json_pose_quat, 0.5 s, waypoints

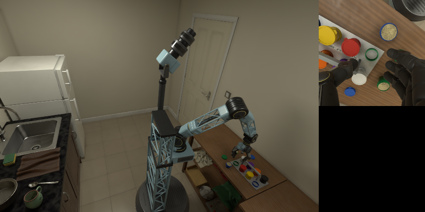R 659 -131 132, 1 0 -100, -56 83 0, 61, tips 0 -43 176, 30 41 178, 0 41 178, -30 40 178. Base. Camera -406 -870 1261, 25 81 -53, 96 -26 7
{"arm": {"position": [0.659, -0.131, 0.132], "rotation": [0.003, -0.295, 0.955, 0.001], "gripper": 0.061, "thumb": [0.000, -0.043, 0.176], "index": [0.030, 0.041, 0.178], "middle": [0.000, 0.041, 0.178], "ring": [-0.030, 0.040, 0.178]}, "base": [0.000, 0.000, 0.000]}

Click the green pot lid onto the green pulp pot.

{"arm": {"position": [0.614, -0.021, 0.089], "rotation": [0.000, -0.299, 0.954, -0.002]}}
